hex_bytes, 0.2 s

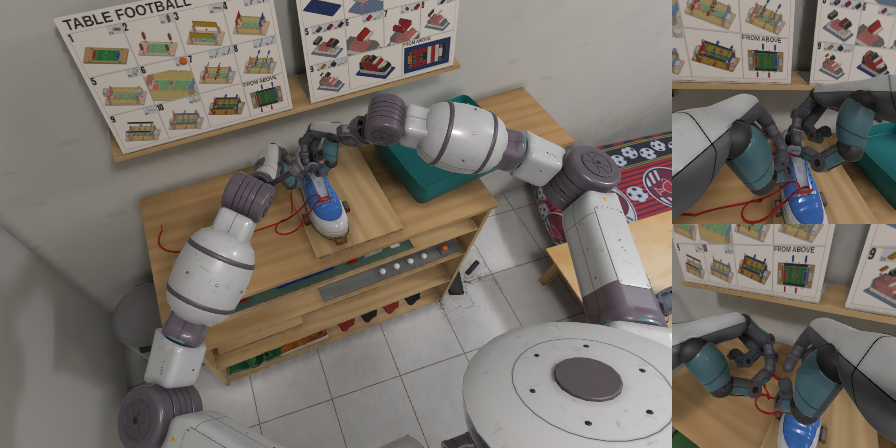R -66 809 690, -43 85 -31, -51 5 86, 3, tips 24 42 133, 27 75 136, 8 54 92. L -93 812 678, 51 79 35, 45 10 -89, 0, tips 24 -49 133, 28 -64 136, 9 -56 78. Base. Camera 1826, 0 84 54, 100 0 0

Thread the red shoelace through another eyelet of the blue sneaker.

7D87FE76E800800800FB4800800800800800800800800800800800800800800800FFB800800800800800800800800800800800800
